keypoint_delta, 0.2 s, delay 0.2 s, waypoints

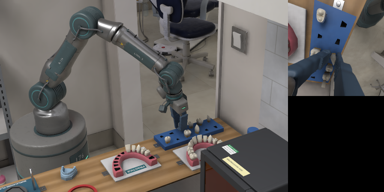R 100 925 1531, 12 98 15, -47 -8 88, 17. Camera 958, -2 46 89, 100 4 0

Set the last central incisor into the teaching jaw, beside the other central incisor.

R500502500
